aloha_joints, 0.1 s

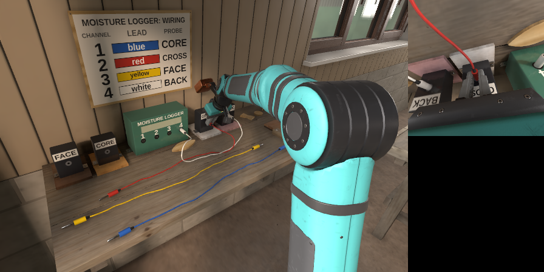R joints 5 12 96 18 45 -35, 874 -26 68, 48 17 -86, -34 94 0, 12. Camera -3 241 540, 83 -23 -51, -25 -97 2
[0.092, 0.213, 1.675, 0.317, 0.778, -0.609, 0.11]

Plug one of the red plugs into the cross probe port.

[0.092, 0.210, 1.677, 0.317, 0.779, -0.608, 0.28]
